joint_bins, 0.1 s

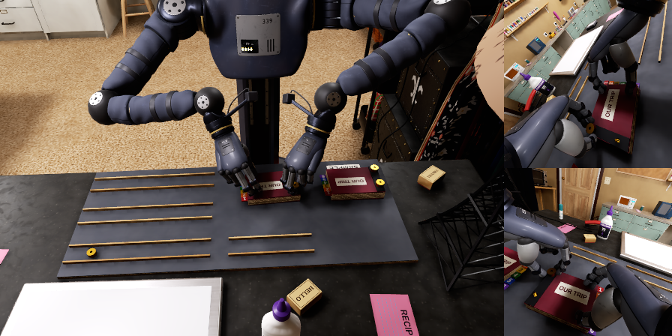R joints 53 39 -67 123 33 -71 83, 486 -27 813, 1 42 -91, 100 5 3, 47, tips 15 16 124, 24 78 125, 7 78 125, -10 40 66, -21 39 59. L joints 108 37 -124 115 60 -36 56, 505 73 815, 0 0 -100, -77 63 0, 18, tips 14 -30 124, 23 -63 125, 6 -64 125, -10 -43 56, -22 -42 51. Torso joints 572. Base. Camera 1180 -25 1491, -74 -1 -68, 2 100 -4

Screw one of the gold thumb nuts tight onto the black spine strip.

128 128 128 128 128 128 128 130 128 128 128 128 128 128 128 128 128 128 128 128 128 128 128 128 128 128 128 127 127 130 54 129 129 128 127 127 128 128 127 128 128 128 129 128 129 130 128 128 128 128
